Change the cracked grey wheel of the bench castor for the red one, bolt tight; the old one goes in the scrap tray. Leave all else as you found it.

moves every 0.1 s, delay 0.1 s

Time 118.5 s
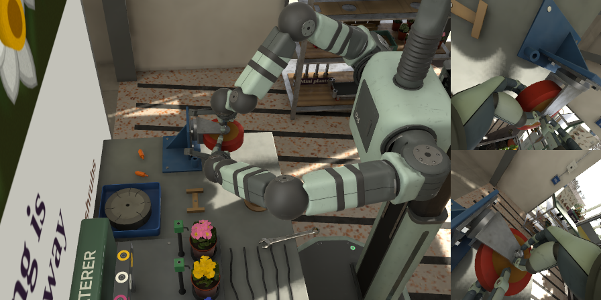C546 R505741509501600500506500600011t512522605i512556605m506536562r492534555e547645501 L502748499512495599498400495038t512485604i520435605m506435606r492464547e536689402

R500500500501447501500 Lt500503500i500496500m500497500r500501505
R500500500500446500500 Li500501500m499501500r500501504
R500500501500446500500 Li500503500m499503500r500500503
R500500501500448500500 Li500503500
R500500501500449500500
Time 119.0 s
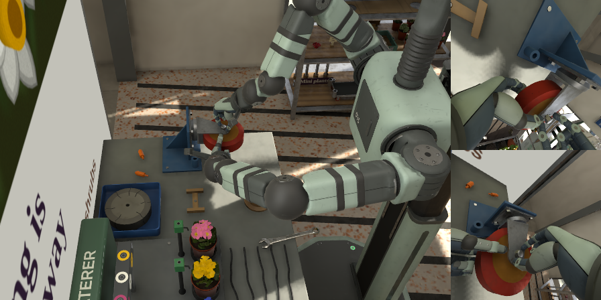C546 R505741509500600500419500559011t512522605i512556605m506536562r492534555e555633510 L502748499512495599498400495050t512491604i520428605m505429605r492466554e536689402

R500501501500451500500e504493545 L501500496
R501501501500453500500e505496535 L500500491
R501499499501454500500 L499500487
R501500499500453500500 L499501485
R500501501500452500500 L499501486
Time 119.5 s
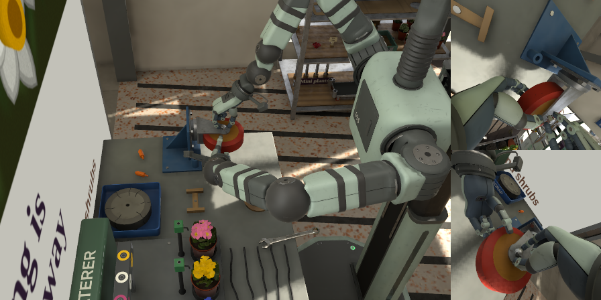C546 R505741509501600500403501475011t512523605i512556605m506536562r492534555e556630532 L501748496512495599498400495049t512491604i520430605m505430605r492466555e536689400

R500501501500450500500 L499501486
R501500499500447500500 L499500485
R502500498500446500500 L500500489
R501500499500446501500
R501500500501446500500
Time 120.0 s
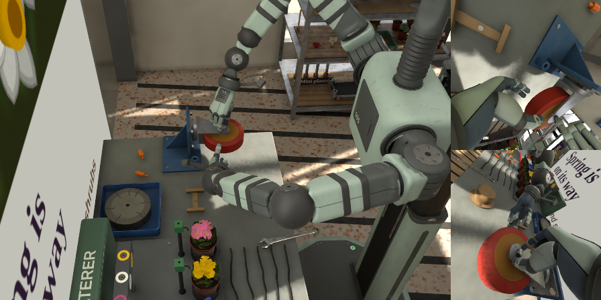C546 R504741509500600500462500408011t512523605i512556605m506536562r492534555e552638548 L501749489512495599498400495049t512491604i520430605m505430605r492466555e538688395

R502500500501446500500
R502500499501446499500
R502500499501446499500
R502500499501446499500
R502500500500447500500
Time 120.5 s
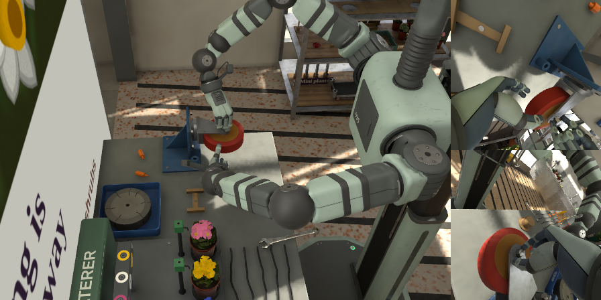C546 R504741509500600500549500413011t512523605i512556605m506536562r492534555e541650539 L500749489512495599498400495049t512491604i520430605m505430605r492466555e538688395

R502500500500447500500
R502500500501447500500
R502499499502447500500
R502499499502448500500t500503500i500498500
R502499500501458499500t500506500i500495500
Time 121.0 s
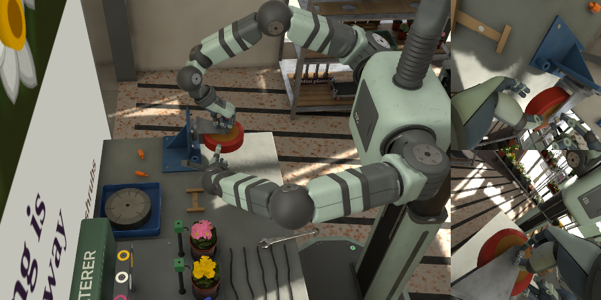C546 R505741509499600500600501503011t512523605i512556605m506536562r492534555e536658519 L500749489512495599498400495049t512491604i520430605m505430605r492466555e538688395

R501499500500470499500t500506500
R501500501500484500500t500506500i501495500
Rt500504499i500497499
Rt501508497i501492497m500500498r500500499
R501501501500500500500t502513495i502488495m500500497r500500497
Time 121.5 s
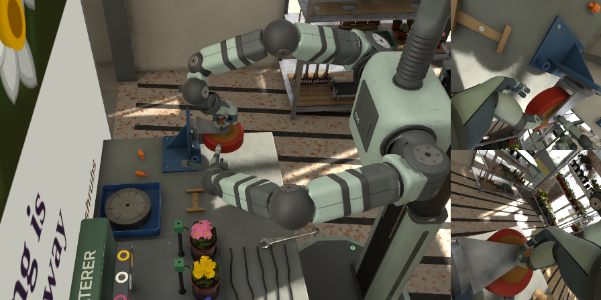C546 R505741508500600500587500549004t512527605i513551606m506536562r492534555e538660503 L500749489512495599498400495049t512491604i520430605m505430605r492466555e538688395

Rt502514494i502487495
R501500500500502500500t502515495m500500497 L502499498t500498500i500502500m500501500
R502500500500512500500r500500498 L508495491499499500500t500494500i500505500m500505500
R502500501500523500500t502514496m500500497r500500498 L515490481498497500500t500491500i500508500m500508500
R502500501499537501500r500500498 L523486470498495500500t500489500i500510500m500510500
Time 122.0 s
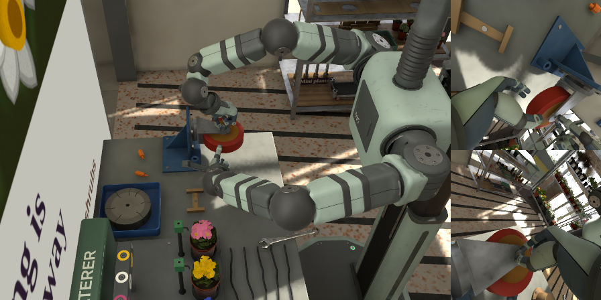C546 R505741508500600500590500543002t512529604i513550605m506537558r492534552e537660506 L502748487511496599498400496045t512489604i520432605m505431605r492466555e539687393

R502501501499548501500 L528485462498494500500t500496500i500505500m500505500
R502501501499553500500t503514495i502488496m500500497r500500498 L531490458497494500500t501490498i500505499m500505499r500500499
R501501501500554500500 L532497456497495500500t500501500i500501500m501500500r500500501
R501501501500554500500 L531500455497495500500t500499500i500504500m500503500r500500501
R501501500499554501500m500501498r500501499 L531501455497494500500t500499500i500501500m500501500
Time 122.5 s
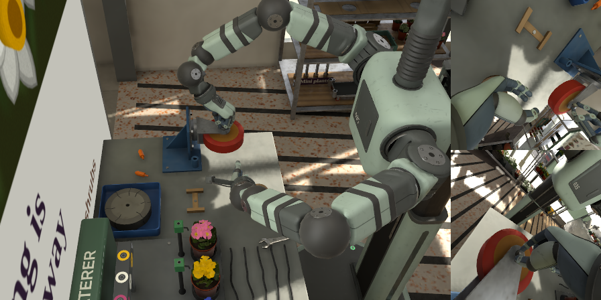C546 R504741508500600500592500462002t512529604i513550605m506537554r492534549e536656529 L515743468500500600498400500024t513478603i520442605m505441604r492466555e552678372

R501502501499555501500 L531502455497494500500t502480494i499510497m500510497r500500498
R501501501499555501500 L531502455497495500500t500501501i500500501m500500501r499500500
R501501501500554500500 L531502456497495500500t500504501i500498501m500498501r500500501
R501502501500553500500r500501499 L531502456497494500500t500492498i500505499m500505499r500500499e561515471
R501502501500553501500 L533503457497494500500t500502501i500499500m500501500r501500500
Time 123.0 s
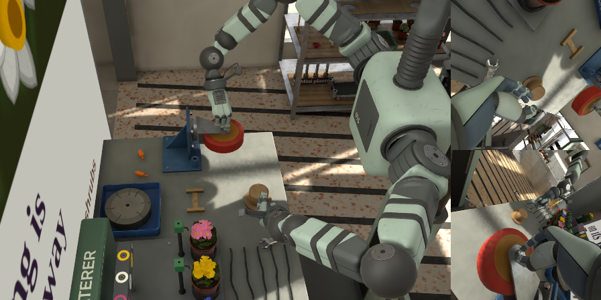C546 R504741508500600500517500402002t512529604i513550605m506538553r492535548e545645543 L531744443489506599498400506018t513475604i520445605m505444605r491466555e576678353

R500501502500554501500 L535507460497494500500m500499501
R500502502500554501500 L539514470497494500500i500496501r500500501
R500502502500553501500 L542521479497494499500
R500501502500552500500 L542527486497494499500
R500502502500552500500e504488469 L539530491497495500500
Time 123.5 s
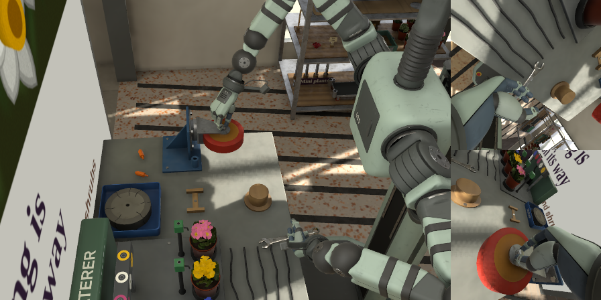C546 R505741508500600500427500431002t513530604i513550605m506538553r492536547e555634543 L550750425478511597497401511019t513476604i520444605m505444605r492466555e613695346

R500502501500551501500e499496474 L526530496498497500500
R501502502500550501500e492503476 L511530499
R500502502500550500500e488508467 L502527500
R500501501500551500500 L500522500
R500500501500552501500 L500515500
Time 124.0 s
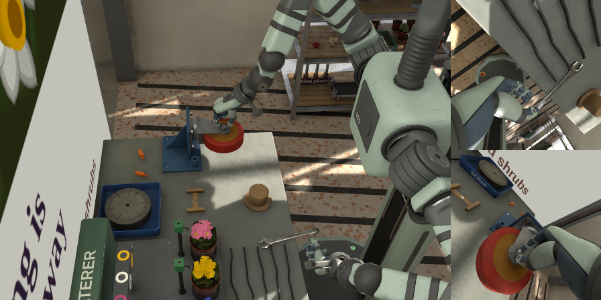C546 R505741509500600500401500517002t515529604i513550605m506538553r492536547e554632528 L562765422473514595496401513020t513476605i520444605m505444605r492466556e625701348

R500501501500554501500e490515459 L501508500
R500501501500555500500
R501501502499554500500e485523479 L500501502
R501501501499554500500
R501501501500554500500 L500500501
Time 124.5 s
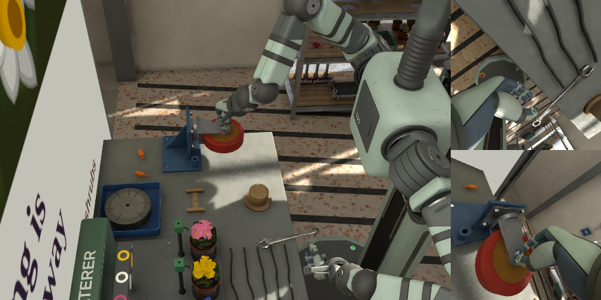C546 R505741509500600500458500591002t514528604i513549605m506538552r492536547e548641509 L562770422473514595496401513020t513476605i520444605m505444605r492466556e622701348

R501500501500554500500
R501501501499554500500e488528486
R501501501499554500500e491526486
R501500501499553500500t500513496e492523491
R501500501499546500500t500506498i501494498
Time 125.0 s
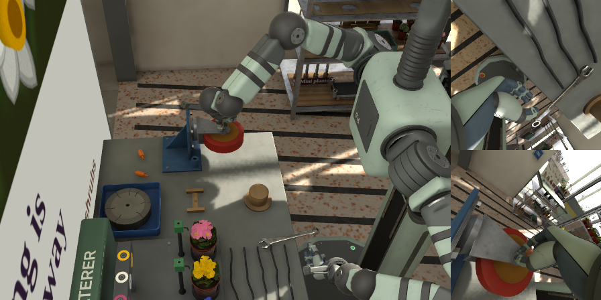C546 R505741509500600500555500584002t513529604i513549605m506538552r492536547e541655501 L561770422473514595496401513020t513476605i520444605m505444605r492466556e622700348

R501500501499535500500t501500500i500499500e492513507
R501500501500522500500t501499500i500501500
R501500501500509500500
Rt501500500i500501500
Rt501499500i500501500
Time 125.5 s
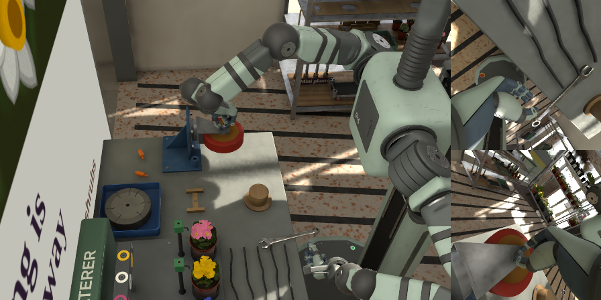C546 R505741509500600500591500542005t513526605i513551605m506538552r492536547e538662502 L561770422473514595496401513020t513476605i520444605m505444605r492466556e622701348

Rt501497500i500503500
hold
Rt500498500m500499502r500499502
R501501502m500500505r500499504
Rt499500500i499501500m500500505r500499504
